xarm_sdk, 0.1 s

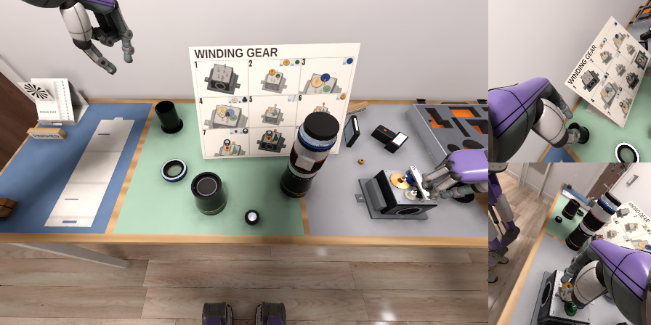R 317 -410 131, 0 0 -100, 27 96 0, 8, tips 15 34 124, 24 55 125, 6 58 125, -10 43 56. L 481 220 323, 0 0 -100, -87 50 0, 11, tips 15 -28 124, 15 -65 126, 6 -44 74, -10 -40 66. Base. Head 0 57. Camera 137 0 525, 54 0 -84, 0 -100 0
right.set_servo_cartesian([317.2, -409.6, 131.0, -180.0, -0.1, 164.5])
right.set_gripper_position(68)
right.move_thumb(15.0, 33.6, 124.3)
right.move_index(23.9, 54.7, 125.2)
right.move_middle(5.8, 57.8, 125.3)
right.move_ring(-10.0, 43.3, 55.8)
left.set_servo_cartesian([480.6, 220.0, 323.2, -179.8, 0.1, -119.9])
left.set_gripper_position(98)
left.move_thumb(15.1, -28.5, 124.1)
left.move_index(15.0, -65.3, 125.5)
left.move_middle(6.3, -43.7, 74.0)
left.move_ring(-9.9, -40.2, 65.6)
base.move(0.0, 0.0, 0.0)
head.move(0.0, 57.1)

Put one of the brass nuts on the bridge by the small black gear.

right.set_servo_cartesian([317.4, -410.1, 120.6, -180.0, 0.0, 164.5])
right.set_gripper_position(0)
right.move_thumb(15.5, 41.7, 122.2)
right.move_index(23.1, 51.4, 124.1)
right.move_middle(5.7, 53.5, 123.3)
right.move_ring(-10.0, 43.3, 56.5)
left.set_servo_cartesian([480.7, 219.9, 323.2, -179.8, 0.1, -119.9])
left.set_gripper_position(103)
left.move_thumb(15.2, -27.8, 124.1)
left.move_index(14.8, -65.4, 125.5)
left.move_middle(6.2, -43.9, 73.7)
left.move_ring(-9.9, -40.4, 65.4)
base.move(-0.2, 0.0, 0.0)
head.move(0.1, 57.1)
